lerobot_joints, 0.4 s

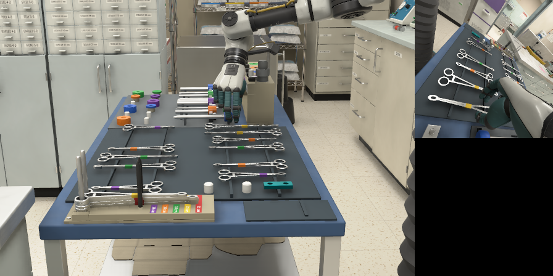R joints -2 71 56 113 -77 -94, 286 -624 47, 0 0 -100, 61 79 0, 28, tips 15 25 125, 24 69 125, 6 68 126, -10 40 66, -21 39 59. Torso joints 425. Base. Camera 823 638 426, -32 -90 -31, -94 34 -1
{"j1.pos": -2.4, "j2.pos": 70.7, "j3.pos": 56.3, "j4.pos": 113.2, "j5.pos": -76.9, "j6.pos": -93.8, "grip.pos": 30, "thumb_x.pos": 15.2, "thumb_y.pos": 25.2, "thumb_z.pos": 124.6, "index_x.pos": 23.9, "index_y.pos": 68.6, "index_z.pos": 125.3, "middle_x.pos": 6.4, "middle_y.pos": 68.3, "middle_z.pos": 125.6, "ring_x.pos": -9.7, "ring_y.pos": 40.3, "ring_z.pos": 65.8, "little_x.pos": -21.4, "little_y.pos": 39.0, "little_z.pos": 59.4, "t1.pos": 425.0, "forward.pos": 0.0, "left.pos": 0.0, "turn_left.pos": 0.0}

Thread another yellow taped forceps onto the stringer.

{"j1.pos": 4.3, "j2.pos": 65.5, "j3.pos": 50.6, "j4.pos": 105.8, "j5.pos": -79.7, "j6.pos": -96.3, "grip.pos": 30, "thumb_x.pos": 15.3, "thumb_y.pos": 25.2, "thumb_z.pos": 124.6, "index_x.pos": 23.9, "index_y.pos": 68.8, "index_z.pos": 125.3, "middle_x.pos": 6.4, "middle_y.pos": 68.3, "middle_z.pos": 125.6, "ring_x.pos": -9.8, "ring_y.pos": 41.1, "ring_z.pos": 65.1, "little_x.pos": -21.2, "little_y.pos": 39.1, "little_z.pos": 58.8, "t1.pos": 425.0, "forward.pos": 0.0, "left.pos": 0.1, "turn_left.pos": 0.0}
